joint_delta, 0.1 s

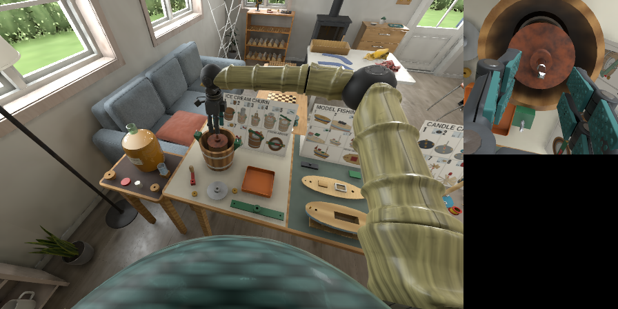R joints 98 19 80 91 98 82 -5, 760 85 1017, 0 0 -100, 97 -25 0, 51. Torso joints 693. Base. Head 1 49. Camera 128 1 1539, 66 1 -75, 2 -100 0

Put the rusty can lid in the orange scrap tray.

R485499488500485482502500 B500500500
